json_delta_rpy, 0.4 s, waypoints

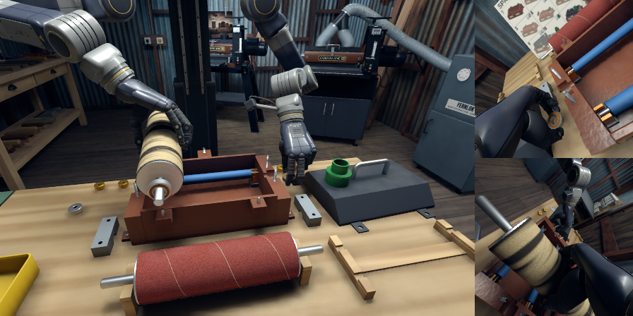R 449 -84 169, 25 1 -97, -9 100 -1, 65, tips 15 8 124, 22 87 125, 5 88 125, -12 89 122, -27 85 109. L 425 214 46, 0 0 -100, -100 0 0, 26, tips 14 -26 124, 24 -66 125, 6 -68 125, -10 -43 56, -22 -42 51. Base. Camera 931 -14 397, -86 16 -48, 18 98 0

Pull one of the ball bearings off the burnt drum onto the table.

{"right": {"position": {"x": 1.0, "y": 1.8, "z": 3.9}, "rotation": {"roll": -0.8, "pitch": 2.5, "yaw": 27.2}, "grip": 0.52, "thumb": {"thumb_x": 3.0, "thumb_y": 54.0, "thumb_z": -17.0}, "index": {"index_x": -2.0, "index_y": -28.0, "index_z": -4.0}, "middle": {"middle_x": 0.3, "middle_y": -17.0, "middle_z": -3.3}, "ring": {"ring_x": 0.1, "ring_y": -7.2, "ring_z": -0.2}, "little": {"little_x": 0.5, "little_y": -3.1, "little_z": 0.8}}, "left": {"position": {"x": -0.2, "y": 0.8, "z": -28.9}, "rotation": {"roll": -0.1, "pitch": -0.1, "yaw": 0.1}, "grip": 0.12, "thumb": {"thumb_x": 3.1, "thumb_y": -26.4, "thumb_z": -8.9}, "index": {"index_x": -2.2, "index_y": 13.9, "index_z": -4.0}, "middle": {"middle_x": -0.2, "middle_y": 13.7, "middle_z": -5.0}, "ring": {"ring_x": -0.5, "ring_y": 0.4, "ring_z": 0.0}, "little": {"little_x": 0.5, "little_y": 0.4, "little_z": 0.4}}, "base": {"forward": 0.1, "left": 0.0, "turn_left": 0.0}}
